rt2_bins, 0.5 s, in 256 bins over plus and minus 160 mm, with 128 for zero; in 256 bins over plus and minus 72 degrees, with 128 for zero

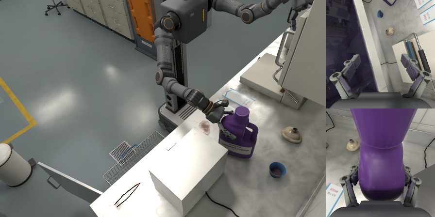R 727 -435 1056, 82 25 -52, 29 -96 1, 87. L 709 62 1297, 51 -53 -68, -66 26 -70, 104. Camera 1003 -1028 1926, -53 40 -75, 70 71 -11

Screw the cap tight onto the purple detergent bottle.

0 128 128 121 128 128 128 65 128 128 128 128 128 128 5
